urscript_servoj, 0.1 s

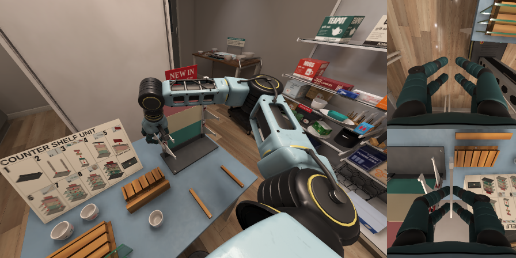R joints 107 50 -98 110 86 -83 -27, 505 -181 1022, 30 -2 -95, 5 100 -1, 0, tips 19 -7 130, 19 7 130, -19 6 130, -19 -7 130. L joints 95 133 -84 130 -86 100 -93, 204 500 983, 0 0 -100, 0 -100 0, 12, tips 19 15 131, 19 -14 131, -19 -14 131, -19 14 131. Torso joints 675. Base. Head -40 40. Camera 117 -53 1385, 59 -49 -64, -64 -77 0
servoj([1.8748, 0.8679, -1.7064, 1.9246, 1.5091, -1.4571, -0.4677]) # right
rq_move(255) # right
set_thumb([0.019, -0.007, 0.130]) # right
set_index([0.019, 0.007, 0.130]) # right
set_middle([-0.019, 0.006, 0.130]) # right
set_ring([-0.019, -0.007, 0.130]) # right
servoj([1.6551, 2.3144, -1.4650, 2.2629, -1.5048, 1.7387, -1.6158]) # left
rq_move(227) # left
set_thumb([0.019, 0.015, 0.131]) # left
set_index([0.019, -0.014, 0.131]) # left
set_middle([-0.019, -0.014, 0.131]) # left
set_ring([-0.019, 0.014, 0.131]) # left
set_torso([0.675])
set_base([0.000, 0.000, 0.0000])
set_head([-0.6973, 0.6976])

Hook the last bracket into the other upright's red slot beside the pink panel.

servoj([1.9413, 0.9335, -1.6469, 1.8179, 1.6132, -1.5613, -0.6371]) # right
set_thumb([0.019, 0.014, 0.118]) # right
set_index([0.019, -0.024, 0.109]) # right
set_middle([-0.019, -0.024, 0.109]) # right
set_ring([-0.019, 0.021, 0.111]) # right
rq_move(226) # left
set_ring([-0.019, 0.015, 0.131]) # left
set_base([0.000, 0.000, -0.0003])
